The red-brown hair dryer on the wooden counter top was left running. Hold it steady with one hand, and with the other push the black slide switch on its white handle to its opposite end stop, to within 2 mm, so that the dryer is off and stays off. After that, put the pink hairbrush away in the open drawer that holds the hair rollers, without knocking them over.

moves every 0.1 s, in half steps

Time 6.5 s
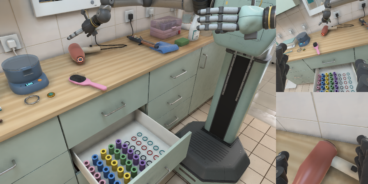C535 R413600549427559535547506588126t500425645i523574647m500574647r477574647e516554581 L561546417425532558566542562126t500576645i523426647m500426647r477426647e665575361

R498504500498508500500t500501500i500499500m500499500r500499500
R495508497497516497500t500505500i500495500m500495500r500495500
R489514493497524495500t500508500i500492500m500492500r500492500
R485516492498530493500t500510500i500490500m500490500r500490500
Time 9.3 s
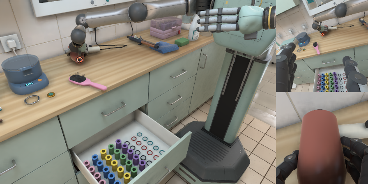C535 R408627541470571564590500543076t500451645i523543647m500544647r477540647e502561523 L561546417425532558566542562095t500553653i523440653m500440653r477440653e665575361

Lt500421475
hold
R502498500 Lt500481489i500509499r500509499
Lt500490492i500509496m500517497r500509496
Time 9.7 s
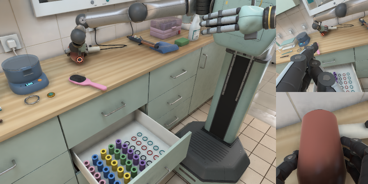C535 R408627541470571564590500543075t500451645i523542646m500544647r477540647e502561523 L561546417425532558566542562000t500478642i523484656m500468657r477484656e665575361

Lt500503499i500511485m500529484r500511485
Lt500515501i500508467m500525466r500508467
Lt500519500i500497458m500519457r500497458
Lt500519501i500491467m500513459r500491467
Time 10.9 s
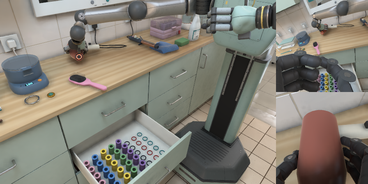C535 R408621539468570564589500545075t500451645i523542647m500544647r477540647e501558525 L556547419426533558567540563000t500501644i523489608m500488609r477489608e659574361

R496456466508474508500 L446512518504496493500t500499500
R490476465512470509500 L446510520504496493500t500499501m500501499
R491490463513466507500 L446510520503496495500
R496492460511466507500 L446512518501496494500
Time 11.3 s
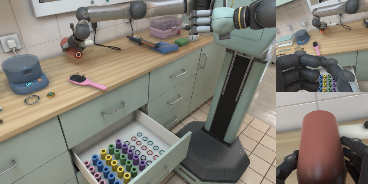C535 R405614533453564561579501561075t500451645i523542647m500544647r477539647e501560534 L545549422426535557567535565000t500501645i523489608m500488608r477489608e647573363

R504492458511466507500 L446512518502496492500
R511490455509464504500 L446512518504496493500
R520490453508462502500 L446510518504496493500
R528490453506464501500 L448510518503496495500
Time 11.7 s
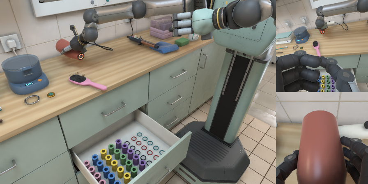C535 R406613522434558548558499582075t500451645i523542647m500544647r477539647e503561545 L531552426427539556568529568000t500500645i523489608m500489608r477489608e635571366

R535488449506464501500 L446512518503496495500
R539488450506464500500 L447512516504496493500
R545486449506462500500 L447510516504496493500
R552482449506462500500 L446510518501496494500
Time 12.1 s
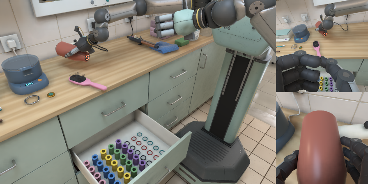C535 R413610510422556530533496594075t500451645i523542647m500544647r477539647e505560556 L518554430428541556567523570000t500500645i523489608m500489608r477489608e624569371

R560480449506464500500 L446510518501496494500
R564478448506464500500 L448510518503496495500
R569478447508464500500 L446512518504496493500
R573478448508464502500 L446512518504496493500
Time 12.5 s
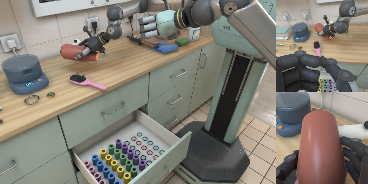C535 R424607500418555513510492599075t500451645i523542647m500544647r477539647e507558563 L507556434429543555567519572000t500500645i523489608m500489608r477489608e615565376

R577480449510464502500 L446510518503496495500
R585482449512464503500 L446510518503496495500
R588486445511464505500 L446516520504496493500
R590492446511464507500 L445520521504494493500
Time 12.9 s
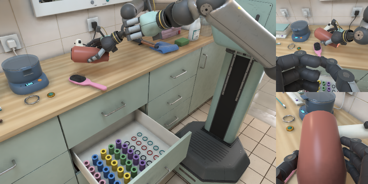C535 R443603487416553492480483597075t500451645i523542647m500544647r477539647e509557568 L493559438430546555566512574000t500500645i523489608m500489608r477489608e605561383

R592500446513466507500 L444526527504494493500
R591508448513466507500 L446532534504494493500
R591514448513468507500 L454544538504496491500
R594520451513470507500 L460556546504496491500
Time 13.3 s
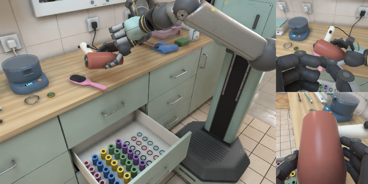C535 R462606475417551475458473587075t500451645i523542647m500544647r477539647e509558567 L480567446432549554564505576000t500500645i523489608m500489608r477489608e597559394

R592528455511472505500 L471562549504494493500
R594538455511474505500 L479572552504494491500e481524536
R588538460511476507500 L485572552504496493500e484524533
R586538460509476506500 L487574552504496493500
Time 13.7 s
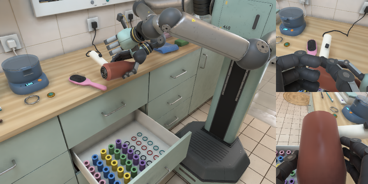C535 R481614465421550464443465574075t500451645i523542646m500544647r477539647e507564560 L474582457433552553562499579000t500500645i523489608m500489608r477489608e592563402

R572530468507480504500 L491560543503496495500
R555522477505484503500 L494544532501496494500
R530510487e498512483 L498522516
R514500493502496500500e498512493
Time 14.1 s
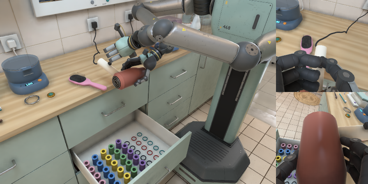C535 R492619460424550458437461567075t500451645i523542646m500544647r477539646e506567555 L472591464434554553560495580000t500500645i523489608m500489608r477489608e590568407

Re499504498
hold
R507496498501498502500
hold
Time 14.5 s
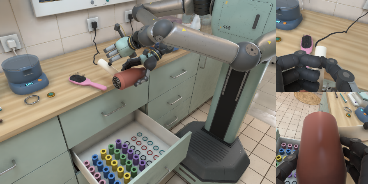C535 R492619460425551458437461567075t500451645i523542646m500544647r477539646e506568555 L472591464434554552560495580000t500500645i523489608m500489608r477489608e590568407

L506500500
hold
hold
L504498499
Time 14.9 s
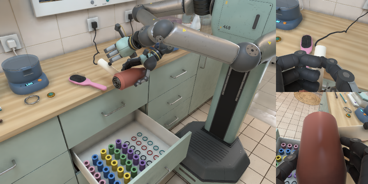C535 R492619460424551458437461567075t500451645i523542646m500544647r477539646e506569555 L473591464434554552560495580000t500500645i523489608m500489608r477489608e590568407

hold
hold
L499508506
L491520512
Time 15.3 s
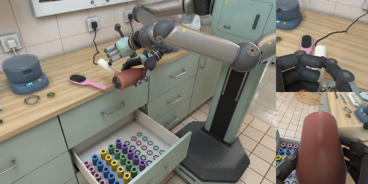C535 R492619460424551458437461567075t500451645i523542646m500544647r477539646e507569555 L473592464434554552560495580000t500500645i523489608m500489608r477489608e590568408

L483532518
Re493488496 L480538524
L480542522
L484542517
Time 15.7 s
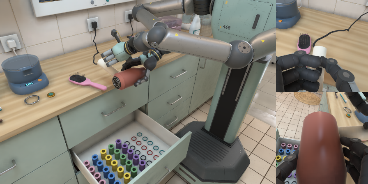C535 R492619460424550458437461567075t500451645i523541646m500544647r477539646e506568554 L468600469434554553560495580000t500500645i523489608m500489608r477489608e588569414

L499532504
L513520491
L519512482
L519510482
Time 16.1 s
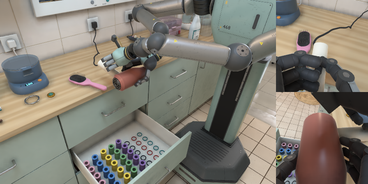C535 R492619459425551458436461566075t500450645i523540646m500543647r477538646e506569554 L468605468434553553560495580000t500501646i523489608m500489608r477489608e589572414

Ri500484498m500481497r500484498 L521512481t500499499
L521512481
L517510482
L514510487t500497498
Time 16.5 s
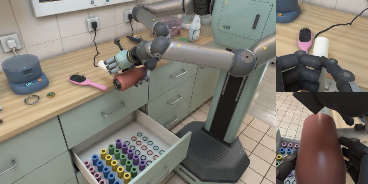C535 R493619459425551458436461566075t500450645i523539647m500543647r477537646e506569554 L471606465434553553560495580000t500502646i523489608m500489608r477489608e591575410

L511508490
hold
Lt500496498
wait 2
L506504493t500496498
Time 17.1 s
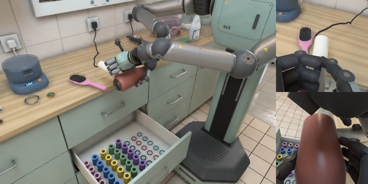C535 R493619459425551458436461566075t500450645i523539647m500543647r477537646e506569554 L472607464434553553560495580000t500501645i523489608m500489608r477489608e592576409

L508506492
L509506490t500495498
L511508488
R504498501500500500500 L504500501500500500500
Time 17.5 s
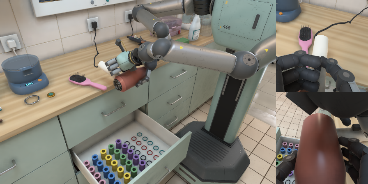C535 R493620459426552457435461565075t500449644i523538647m500542647r477537646e506569554 L473607464434553553560495580000t500501646i523489608m500489608r477489608e592576409

Ri500487498m500483497r500487498 L500500500t500495497
L500500498
hold
R504496499
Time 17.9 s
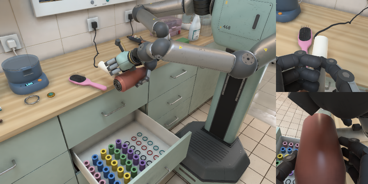C535 R493620459426552458435461565075t500449644i523539647m500542647r477537646e507569555 L472607464434553553560495580000t500499645i523489608m500489608r477489608e592576410

hold
hold
L495494505t500497499
L485482517
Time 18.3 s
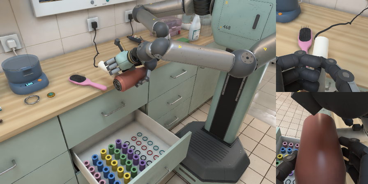C535 R493620459426552458435461566075t500450644i523539647m500543647r477537646e507569555 L471606465434553553560495580000t500498644i523489608m500489608r477489608e591575410

L490466516t500498499
Re495494495 L505456505t500502501
L521458489t500503501
L530468479
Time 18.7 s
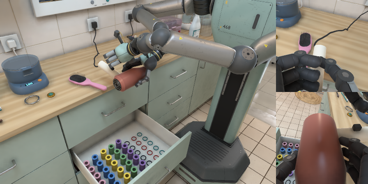C535 R493620459426552458436461566075t500450644i523539646m500543647r477537646e507569554 L472598465434553553560495580000t500498644i523489608m500489608r477489608e590572410

L525482483t500502501
hold
hold
hold
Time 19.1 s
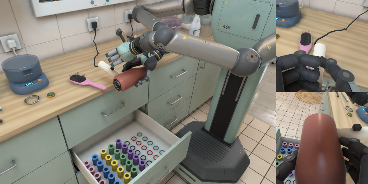C535 R493620459426552458436461566075t500450644i523539646m500543647r477537646e507570554 L474596464434553553560495580000t500500645i523489608m500489608r477489608e592573407

L507482487
R504494499 L513460474
R489484503498502500500 L519436457
R471472509494508499500 L525422449
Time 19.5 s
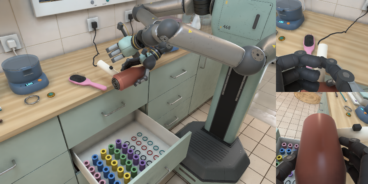C535 R490618460425552459437463568075t500450644i523539646m500543647r477537646e507569555 L476586457434553553560495580000t500500645i523489608m500489608r477489608e593569403

R448456518490514498500 L531418442e513454458
R430446524488518497500 L540424440
R421442526487520495500 L557440438497502503500
R421448530487520495500 L571460437497504505500
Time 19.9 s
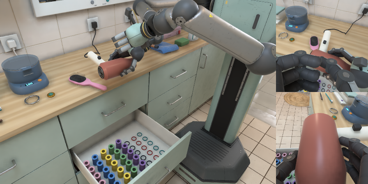C535 R477609465422552464445471578075t500450644i523539646m500543647r477537646e508562562 L484572445433553552560497580000t500500645i523489608m500489608r477489608e598563393

R419454536487524495500 L582478436499504506500
R418464541487526495500 L587492439499504506500
R414472547485530494500 L592502438496504507500
R415484553487532495500 L595504441496504507500e580534444
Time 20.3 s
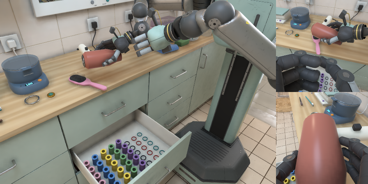C535 R458601474419552474460483590075t500450644i523539646m500543647r477538646e509558568 L502569431432551553562502579000t500500645i523489608m500489608r477489608e612570380

R418494556489532495500e502488507 L594506443496504507500e583530448
R422502557491532496500 L592506445496504507500
R422508559491534496500 L593506443498504508500
R425516560493534496500 L593506443498506508500e601510457
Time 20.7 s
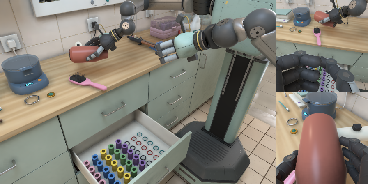C535 R437602488417555493487493599075t500450644i523539646m500543647r477538646e510556569 L524570417430548553563508577000t500500645i523489608m500489608r477489608e630576370

R429520561494536499500 L593506443496506507500e607498459
R436520560494536499500 L593504443496504507500e602502470
R440522557496536501500 L592504445498504508500
R439522561498536501500 L593506441498504508500
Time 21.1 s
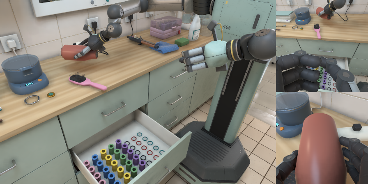C535 R423607502419557513514497599075t500450644i523540646m500543647r477538646e508558565 L543571405429546553565514575000t500500645i523489608m500489608r477489608e653577363

R448522559500536502500 L593504441496504507500
R455518557499536504500 L588504445496504507500
R460514554499534504500 L570504458497504505500
R461512556499536504500 L553504468499504504500
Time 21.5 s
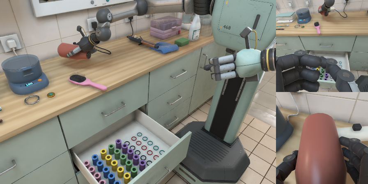C535 R413611515424556534540499592075t500450644i523540646m500543647r477538646e506561558 L560572394428544554566518573000t500500645i523489608m500489608r477489608e674578362

R468512554499536504500 L529502484
R473510551501536504500 L512502495
R478506548501536504500
R487506544501536502500
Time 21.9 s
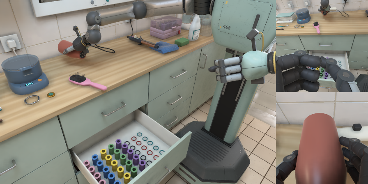C535 R407614526434555551561500579075t500450644i523540646m500543647r477538646e503563547 L562572392428543555566519572000t500500645i523489608m500489608r477489608e678577362

R496506540500536500500
R503504538500536500500
R507502537500536500500t500535495i500484498r500485498
R512506534500534498500
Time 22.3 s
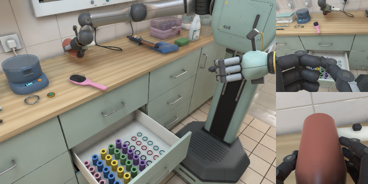C535 R408616536453556568582500557075t500450644i523540646m500543647r477538647e502563534 L562572393428543555566519572000t500500645i523489608m500489608r477489608e677577362

R513520532500530498500
R509532529500526500500
R505538522500514500500
R501538513500504500500
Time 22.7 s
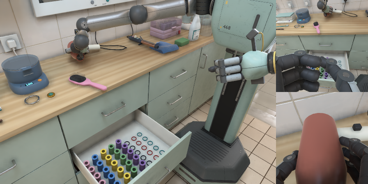C535 R409622541464556574590499544075t500450644i523540647m500543647r477538647e502564524 L562572392428543555566518572000t500500645i523489608m500489608r477489608e677577362

R502530509
R501516504
R502506500
hold
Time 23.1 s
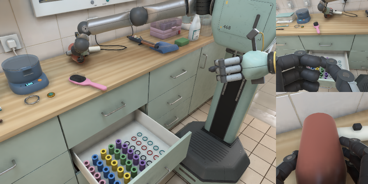C535 R409627542465556575590499544075t500450644i523540646m500543647r477538647e503566524 L562572392428543555566519572000t500500645i523489608m500489608r477489608e677577362

hold
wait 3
L500502502
hold
hold
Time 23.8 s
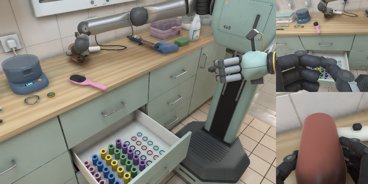C535 R409627542464556575590498544075t500450644i523540646m500543647r477538647e503566524 L562572393428543555566518572000t500500645i523489608m500489608r477489608e677577362

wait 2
R501504502t500531497i500489500m500483498r500489500
Rt500514502i500508503m500495502r500508503
Rt500493505i500531500m500508503r500535499
Rt500479502i500548491m500524501r500550491
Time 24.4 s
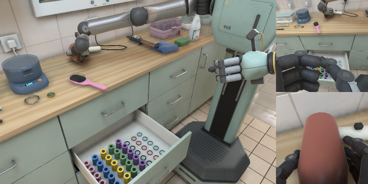C535 R409627542464556575590499544081t500450648i523557649m500549649r477556649e503566523 L562572392428543555566518572000t500500645i523489608m500489608r477489608e677577362

R501502502500500500500t500473499i500547485m500526499r500550485
hold
Ri500516490
Rt500494498i500509493r500510492
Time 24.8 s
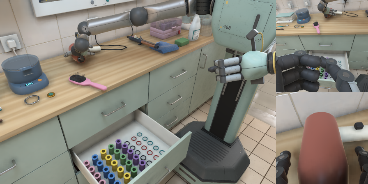C535 R409627542465556575590499544126t500427646i523596634m500573647r477596635e503566523 L562572393428543555566518572000t500500645i523489608m500489608r477489608e677577362

Ri500507495
Ri500505496
Re502512517
Ri500501499e502522532
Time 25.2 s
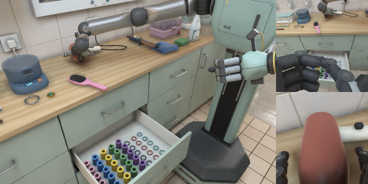C535 R409627541464556575590498544126t500424645i523600632m500573647r477602630e503567525 L562572392428543555566518572000t500500645i523489608m500489608r477489608e677577362

R503500503i500503497e504524532
R503500503e505524530
R503500503500502500500i500503497e506526526
Ri500503497e508528525
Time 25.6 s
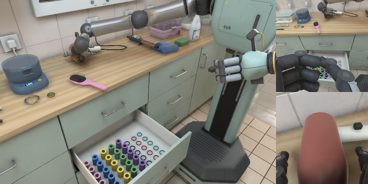C535 R409627542465557575590498543126t500424645i523600631m500573647r477602629e504572532 L562572393428543555566518572000t500500645i523489608m500489608r477489608e677577362

R504496499t500503500i500502498m500498499
R509478490t500506500m500495499e503510513
R514454479t500509500m500492500
R518430467t500510500m500490500
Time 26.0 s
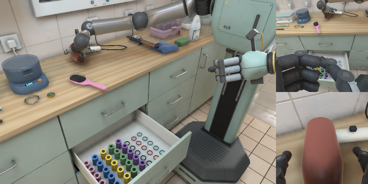C535 R411620539465557575590498544118t500431645i523600632m500567647r477602629e505575535 L562572393428543555566518572000t500500645i523489608m500489608r477489608e677577362

R524420452500496500500t500510500m500489500
R532430436499488496500t500509500m500489500
R538452429498482491500t500507500m500489500
R541478426497474489500t500506500m500489500e521556472
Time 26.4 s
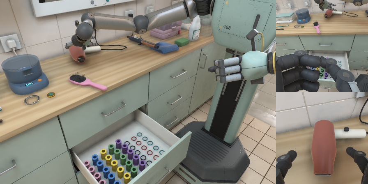C535 R417607524459560569584496553095t500441646i523600632m500554647r477602629e506578530 L562572393428543555566518572000t500500645i523489608m500489608r477489608e677577362

R541502426495470486500t500506499m500489499e529568482
R541516428495468486500t500507499m500489495e532564485
R538518431495468486500t500508499m500489491e530550479
R538518431495468486500t500508500m500489488
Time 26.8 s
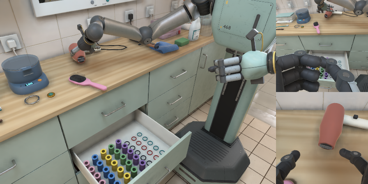C535 R425610508450567555568490573073t500448645i523600632m500539641r477602629e513592526 L562572393428543555566518572000t500500645i523489608m500489608r477489608e677577362

R536518431493470486500t500509498m500490488
R536520431493468486500t500509495m500496493e528536470
R539522427495468486500t500510492m500496496e528534472
R540522421497474489500t500509489m500497498
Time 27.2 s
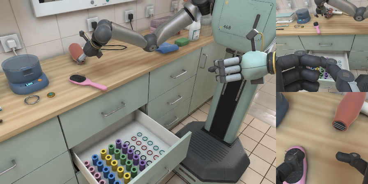C535 R431614493446573541550488586057t500457641i523600632m500532632r477602629e519600519 L562572393428543555566518572000t500500645i523489608m500489608r477489608e677577362

R542526414496478491500t500510488
R543528410498486493500t500509492m500499499
R539528417499494498500t500505500i500501499m500491497r500499501
R531522433t500496502i500503497m500499500r500500499
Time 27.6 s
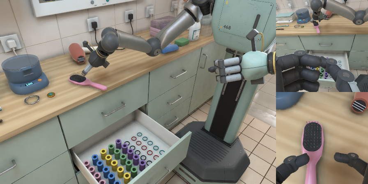C535 R441620472445577534540488591040t500469631i523599632m500526629r477602630e523602510 L562572392428543555566518572000t500500645i523489608m500489608r477489608e677577362

R521516456t500498499
R511510480t500501497
R505504497t500503499i500502498m500495499r500501499
Rt500498501i500503497m500501501r500503497
